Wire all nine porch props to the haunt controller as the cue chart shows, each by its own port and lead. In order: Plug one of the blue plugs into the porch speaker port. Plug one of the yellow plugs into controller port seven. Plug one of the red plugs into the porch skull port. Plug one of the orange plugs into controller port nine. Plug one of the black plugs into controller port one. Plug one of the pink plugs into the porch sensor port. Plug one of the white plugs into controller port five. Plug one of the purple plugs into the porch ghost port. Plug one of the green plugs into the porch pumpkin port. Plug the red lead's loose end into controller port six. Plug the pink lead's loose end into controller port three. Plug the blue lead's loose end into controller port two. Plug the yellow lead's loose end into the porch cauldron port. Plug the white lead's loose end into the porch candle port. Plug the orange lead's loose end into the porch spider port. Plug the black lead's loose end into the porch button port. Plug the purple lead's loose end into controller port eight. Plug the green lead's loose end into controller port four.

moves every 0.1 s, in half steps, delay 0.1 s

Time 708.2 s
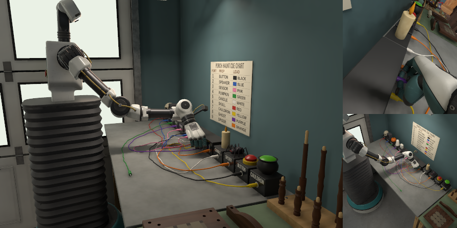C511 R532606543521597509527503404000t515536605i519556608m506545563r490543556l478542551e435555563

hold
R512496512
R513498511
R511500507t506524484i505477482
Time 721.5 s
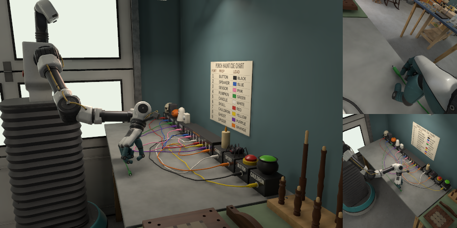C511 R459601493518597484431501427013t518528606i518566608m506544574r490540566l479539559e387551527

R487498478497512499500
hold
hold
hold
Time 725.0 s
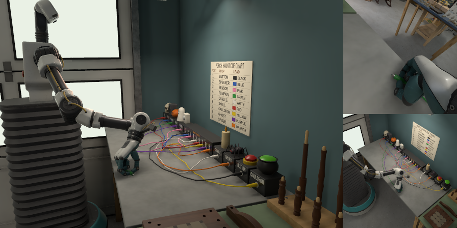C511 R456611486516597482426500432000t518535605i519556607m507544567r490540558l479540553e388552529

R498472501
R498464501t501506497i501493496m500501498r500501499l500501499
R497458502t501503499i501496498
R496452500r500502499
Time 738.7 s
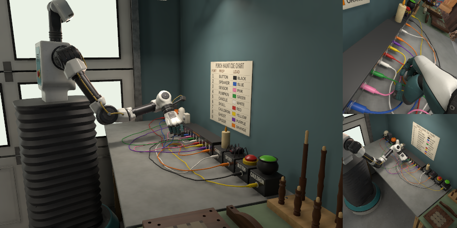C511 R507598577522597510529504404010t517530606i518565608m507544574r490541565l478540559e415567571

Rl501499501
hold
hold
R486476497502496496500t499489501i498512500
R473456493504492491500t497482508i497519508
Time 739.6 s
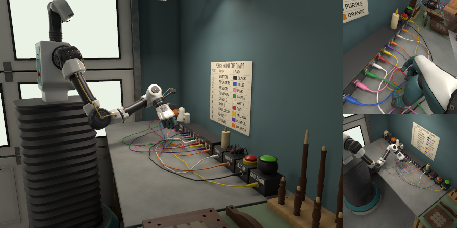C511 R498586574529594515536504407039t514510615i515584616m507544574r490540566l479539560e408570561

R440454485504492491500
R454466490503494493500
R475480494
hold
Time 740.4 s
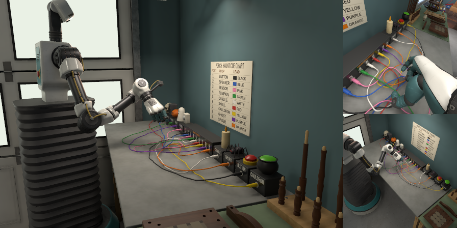C511 R488578571534592519541504409039t515510615i515584616m507544574r490540566l479539560e400569546

hold
hold
hold
hold
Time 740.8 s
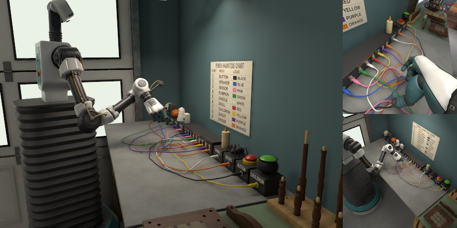C511 R488578571534592519541504409039t515510615i515584616m507544574r490540566l479539560e400569546

hold
hold
hold
hold
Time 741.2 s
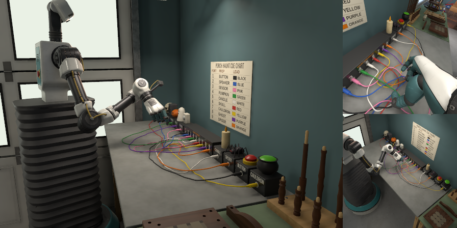C511 R488578571534592519541504409039t515510615i515584616m507544574r490540566l479539560e400569546

done
